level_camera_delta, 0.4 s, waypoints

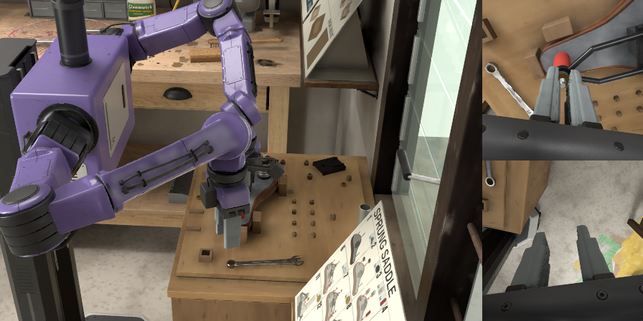R -19 755 954, 0 100 0, 36 0 -93, 34. L 4 871 1252, 0 100 0, 53 0 85, 12. Base. Camera 1793, 0 53 85, 100 -1 0

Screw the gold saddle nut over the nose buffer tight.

R500500500 L500500500500500500515 B500500500
